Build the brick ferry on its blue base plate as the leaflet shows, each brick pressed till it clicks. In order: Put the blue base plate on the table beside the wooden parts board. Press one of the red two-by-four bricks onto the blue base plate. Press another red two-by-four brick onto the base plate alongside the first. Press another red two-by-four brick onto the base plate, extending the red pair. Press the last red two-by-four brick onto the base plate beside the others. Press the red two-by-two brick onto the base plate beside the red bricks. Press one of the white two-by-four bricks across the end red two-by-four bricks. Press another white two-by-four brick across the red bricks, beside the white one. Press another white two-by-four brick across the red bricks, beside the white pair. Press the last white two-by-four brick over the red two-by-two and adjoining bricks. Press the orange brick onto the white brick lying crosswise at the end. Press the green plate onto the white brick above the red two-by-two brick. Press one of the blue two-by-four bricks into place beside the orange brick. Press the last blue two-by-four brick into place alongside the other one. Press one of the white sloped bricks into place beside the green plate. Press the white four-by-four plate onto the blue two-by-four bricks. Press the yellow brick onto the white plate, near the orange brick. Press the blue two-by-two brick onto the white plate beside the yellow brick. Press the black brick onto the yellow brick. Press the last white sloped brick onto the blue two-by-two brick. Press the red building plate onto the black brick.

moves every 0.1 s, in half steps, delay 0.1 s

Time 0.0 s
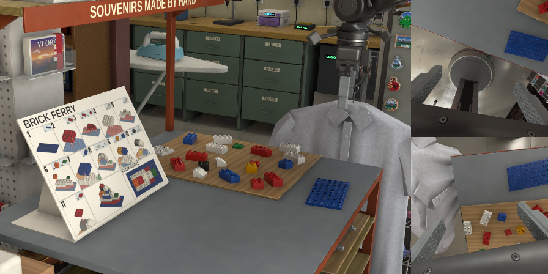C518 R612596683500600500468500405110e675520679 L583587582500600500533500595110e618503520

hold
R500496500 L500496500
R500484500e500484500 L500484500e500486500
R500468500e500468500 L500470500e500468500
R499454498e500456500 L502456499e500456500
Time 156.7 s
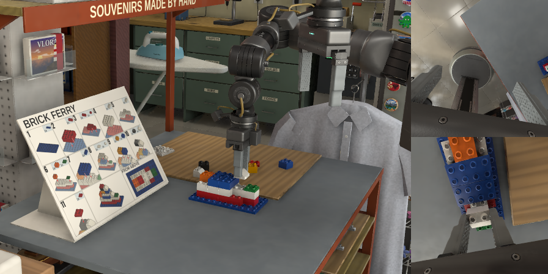C518 R528645615500600500544500590030e551555667 L554569517500600500470500595110e619485489

hold
hold
hold
R500512500
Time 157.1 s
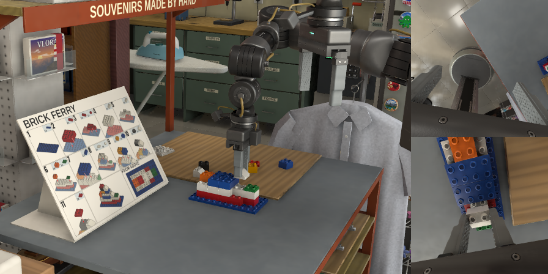C518 R528645615500600500544500590030e552555667 L554569517500600500470500595110e619485489

R498522501
R496522501
R494514502
R496510501
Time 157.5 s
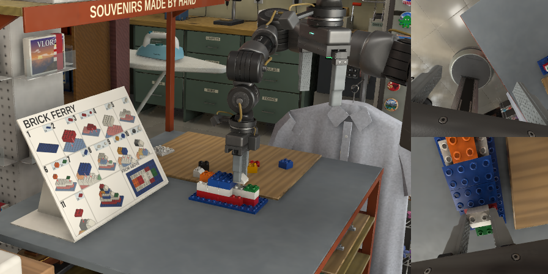C518 R528649616501600500544500590030e551557666 L554569518500600500470500595110e619485489

R500508500501500502500
R500508500
R502510499
R502514499
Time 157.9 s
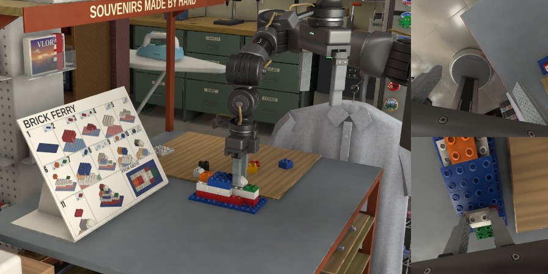C518 R528651616500600500544500590030e551558666 L554569517500600500470500595110e619485489

R502516499
R500516500
R500518500
hold
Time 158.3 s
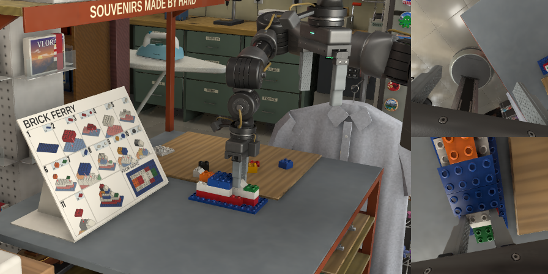C518 R528652616499600500544500590030e550559666 L555569517500600500470500595110e619485489

hold
hold
R500508500
R500500500500500500513
hold
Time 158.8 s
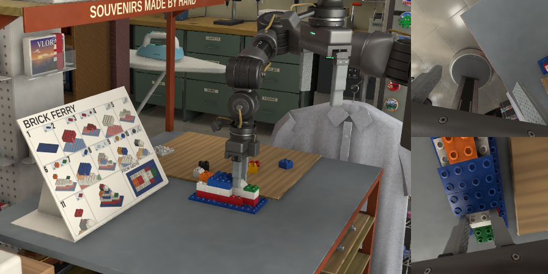C518 R528652616500600500544500590030e551559666 L555569517500600500470500595110e619485489

hold
R502498499
R502492499
R499470502
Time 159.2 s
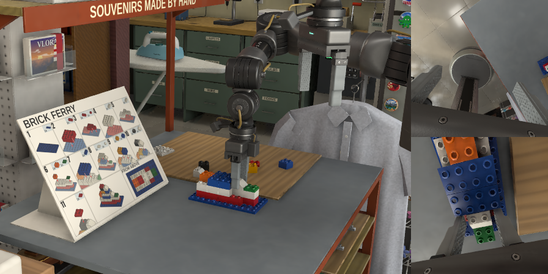C518 R528652615500600500544500590043e551559666 L554569517500600500470500595110e619485489

R493446511500500500540
R479440534502500501540e522464523
R464454559504500505540e527466525
R452478582505498509540e530480531
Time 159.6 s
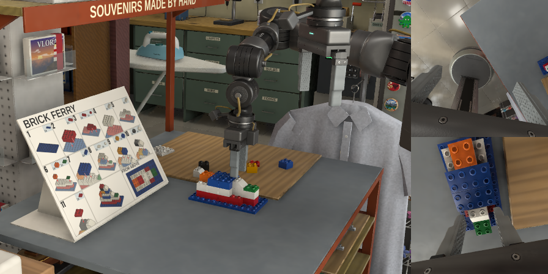C518 R525643620499600501543500590051e555553670 L554569517500600500470500595110e619485489

R443496595506498513500e531498534
R438508600509496516500e532512538
R436510601510496518500
R436512601510496520500
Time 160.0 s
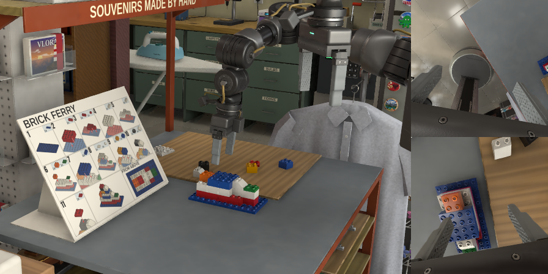C518 R513642639489599505542500591084e561554677 L554569518500600500470500595110e619485489

R436510599508496520500
R436510601509496522500
R436510599509496522500
R436510599511496522500
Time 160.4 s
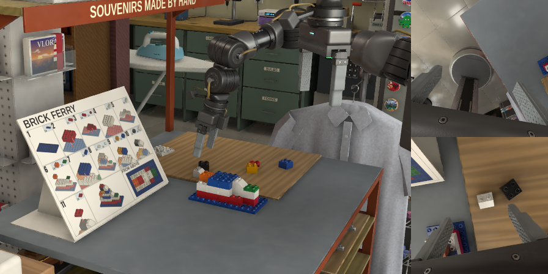C518 R500644660476597510539500592084e567559683 L554569517500600500470500595110e619485489

R436508599511496522500e520528519
R436508599509496522500
R436510601509496522500
R438508598508496520500
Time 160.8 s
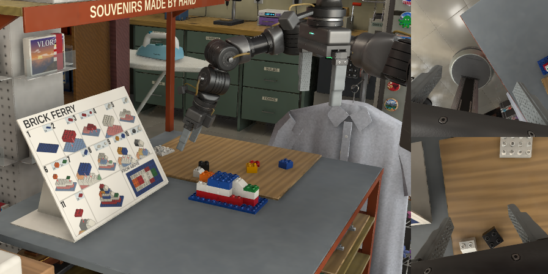C518 R487646680462591515536500593084e570564686 L554569517500600500470500595110e619485489

R438508598508496519500
R435510597505496517500
R437512594505498517500
R449518580504498513500
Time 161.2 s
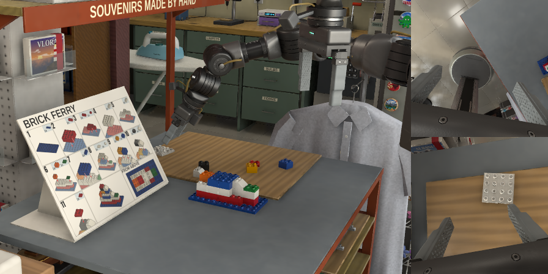C518 R475648700451586517534500594084e566568683 L554569518500600500470500595110e619485489

R464522559505498509500
R478516532
R490506509
hold
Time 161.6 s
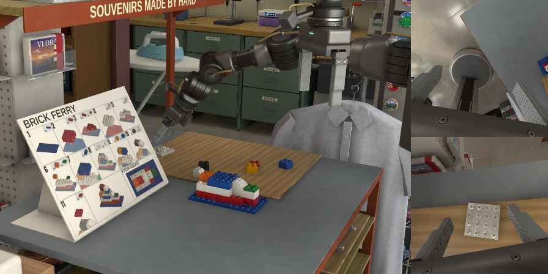C518 R468651711447583519533500594084e561572678 L554569518500600500470500595110e619485489

hold
hold
R498514499
R498530499
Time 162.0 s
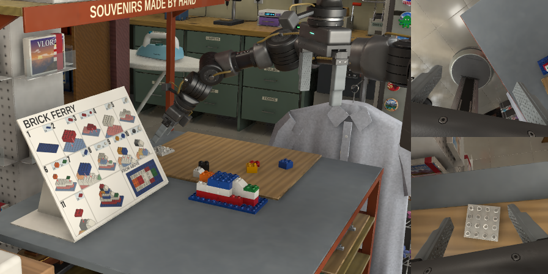C518 R468651711447582519533500594084e561572678 L554569518500600500470500595110e619485489

R497544497
R499544498
R499534498
R501518502
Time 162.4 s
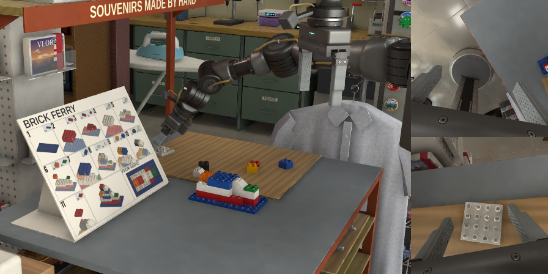C518 R468660710447582519533499594084e559578676 L554569518500600500470500595110e619485489

R500508500
hold
hold
R502498499500500500466
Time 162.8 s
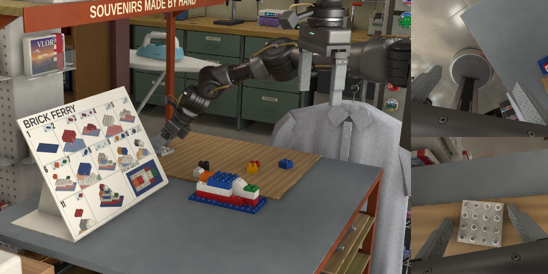C518 R468662710447582519533500594084e558579675 L554569517500600500470500595110e619485489

hold
hold
R500500500
hold
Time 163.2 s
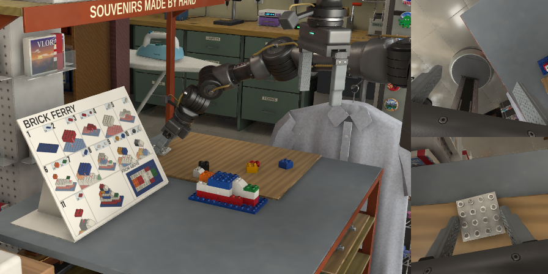C518 R468661710447582519533500594062e559579675 L554569517500600500470500595110e619485489

hold
R500498500
R502480499
R508460498
R527454492
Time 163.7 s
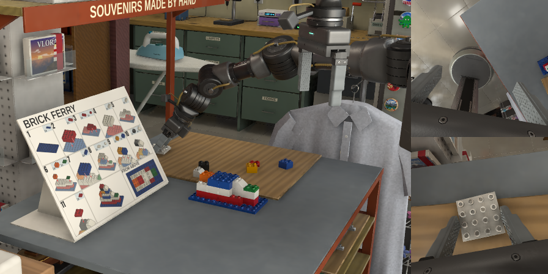C518 R469657710447582519533499594062e560576677 L554569518500600500470500595110e619485489

R548462485e556456554
R571474480
R591486475
R600494472
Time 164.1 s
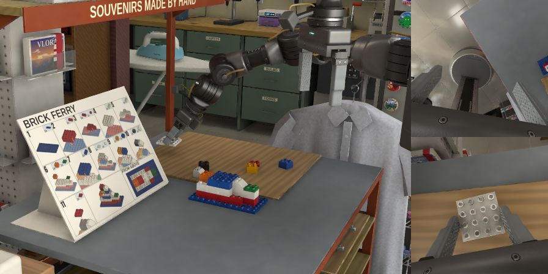C518 R482652706447582519533499594062e575569690 L554569517500600500470500595110e619485489

R602496471
R592504474
R579512478
R556526483
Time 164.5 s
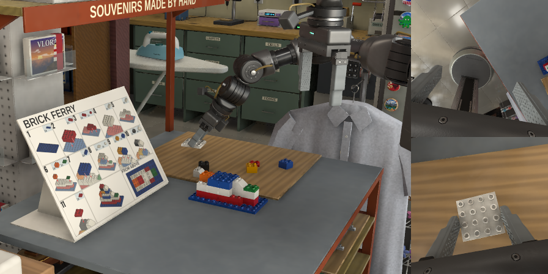C518 R502653701446582519533500594062e594571699 L555569517500600500470500595110e619485489

R534534490
R515526495
hold
hold
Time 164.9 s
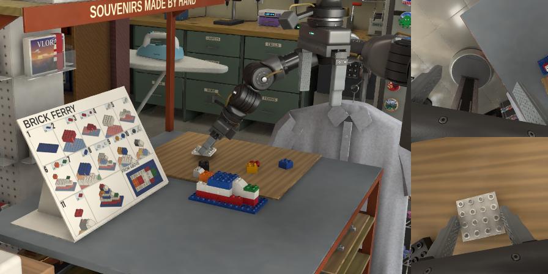C518 R505658700447582519533500594062e596571700 L554569518500600500470500595110e619485489

hold
hold
R500510500
R500520500
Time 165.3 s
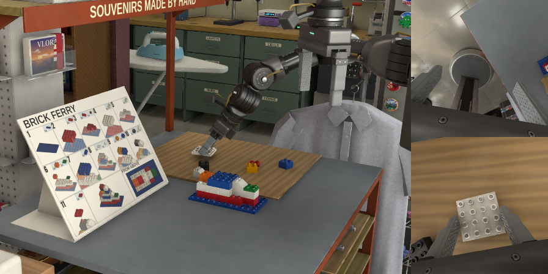C518 R505658700447582519533500594062e596571700 L554569517500600500470500595110e619485489

R500520500
R500514500500500500513
hold
hold
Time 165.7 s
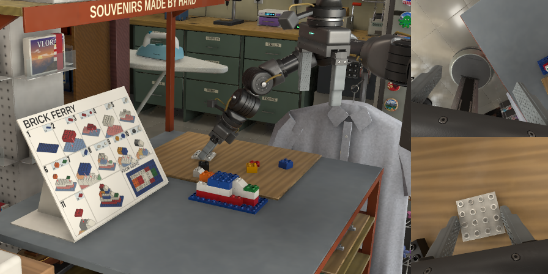C518 R505661700447583519533500594068e594571699 L554569518500600500470500595110e619485489

hold
R500496500
R500474500
R500454500499500498507
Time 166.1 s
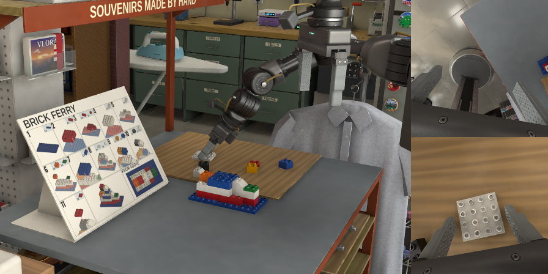C518 R505660700447583519533500594075e595571699 L554569518500600500470500595110e619485489

R500456500497500490500
R502474499494500481500
R501488498489498472500
R501496498487498464500
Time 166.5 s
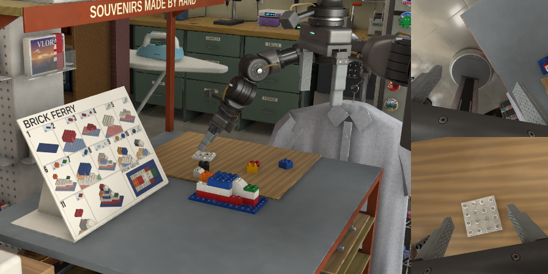C518 R505653700457589515532500595082e592570698 L555569517500600500470500595110e619485489

R501500498488498462500
R503500497488498462500
R506500498488500462500
R504500499489500464500
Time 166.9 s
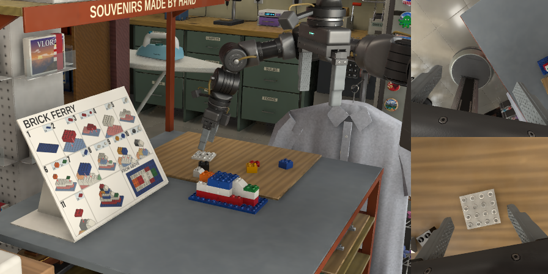C518 R506653700482598506531500595082e576567690 L554569518500600500470500595110e619485489

R498502499490498467500
R492502500492498473500
R492498500495500485500
R496498501
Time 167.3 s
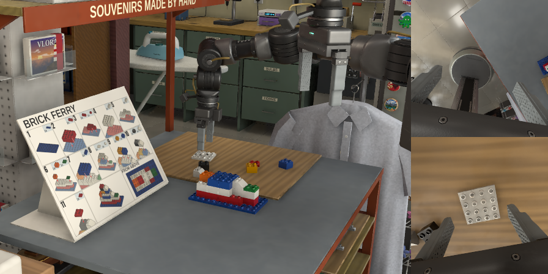C518 R505654699500600500530500595082e559568677 L554569517500600500470500595110e619485489

hold
hold
hold
hold
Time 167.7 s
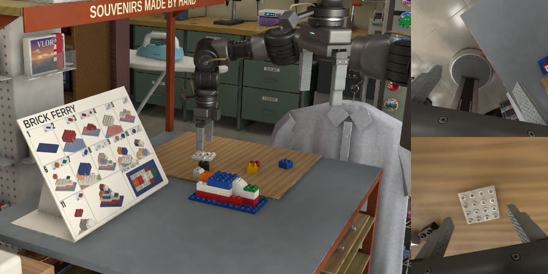C518 R505653700500600500531500595082e559568676 L555569518500600500470500595110e619485489

R498514501
R499528502
R499540502
R499540502
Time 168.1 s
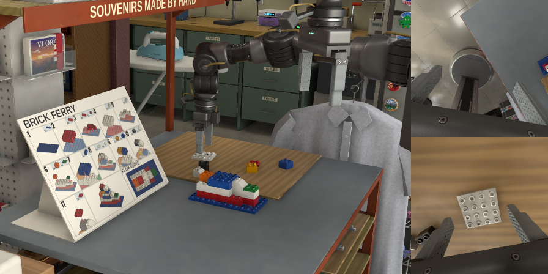C518 R505658700500600500531500595082e558571675 L554569517500600500470500595110e619485489

R500530500
R500518500
hold
hold
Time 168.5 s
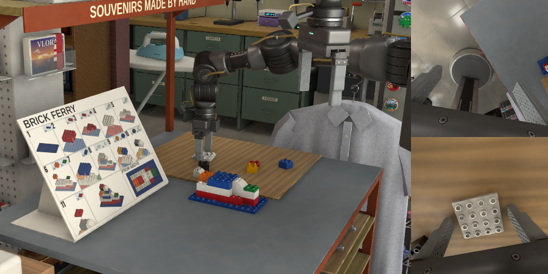C518 R504663700500600500531500595082e557574674 L554569518500600500470500595110e619485489

hold
R500500500500500500467
hold
hold
hold
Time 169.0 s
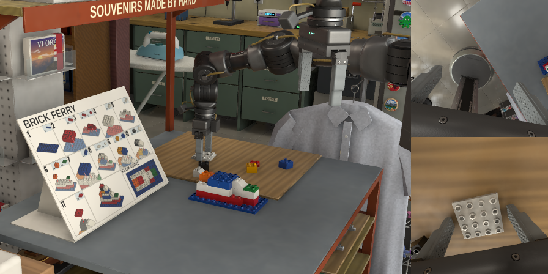C518 R504663700500600500531500595063e557574674 L554569518500600500470500595110e619485489

hold
hold
R501486496
R503460489
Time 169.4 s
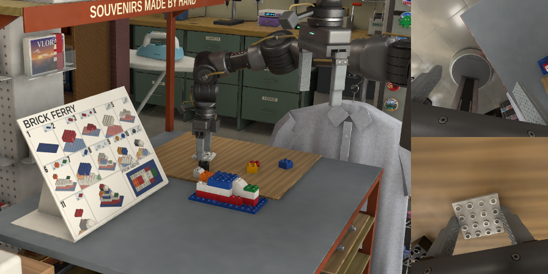C518 R504662700500600500530500595062e557573674 L554569518500600500470500595110e619485489

R507446467e528456531
R513450431500502500500e538456536
R517462403500504500500
R519472390500506500500
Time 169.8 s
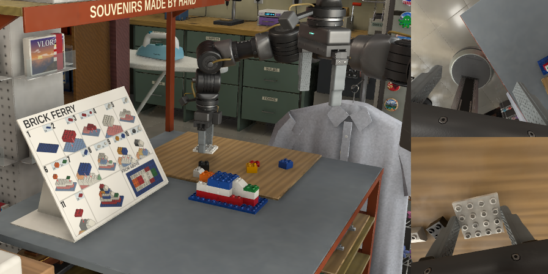C518 R506653688500600500532500595062e564565681 L554569518500600500470500595110e619485489

R518480382499506498500
R518482382499506498500e500484500
R520484381498508499500e491482492
R520484379498508499500e483480484
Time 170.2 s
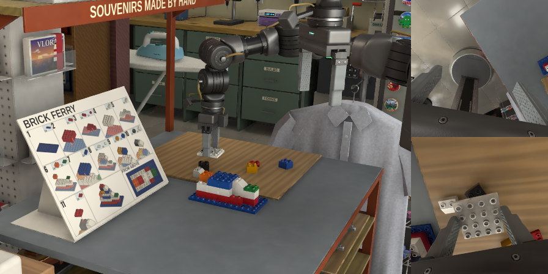C518 R510649664499600501536500593062e565562682 L554569518500600500470500595110e619485489

R520484379499508498500e473476475
R520484379499508498500e467480468
R520484381499506498500e463478461
R520486381499506498500e458470452
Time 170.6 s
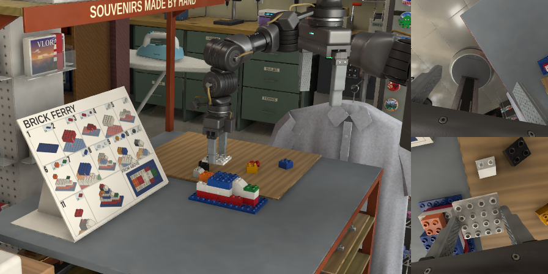C518 R514645640500600500541500591062e559558676 L554569517500600500470500595110e619485489

R519490392e457474446
R516498407498504501500e466488456
R512504436
hold
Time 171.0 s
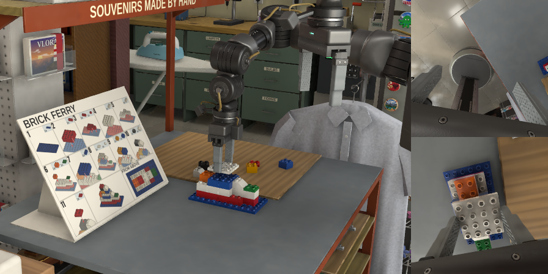C518 R517645621500600500544500590062e552555667 L554569517500600500470500595110e619485489

R500500494
hold
hold
R498506501
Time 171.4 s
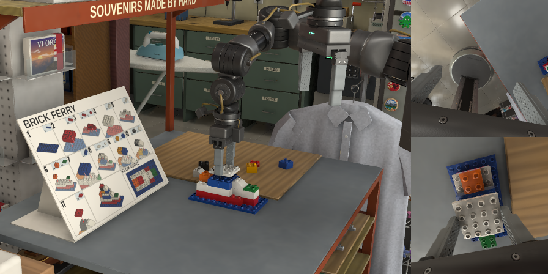C518 R517645621500600500544501590062e551555666 L554569518500600500470500595110e619485489

R498514501
R499516502
R499514502
R500516500
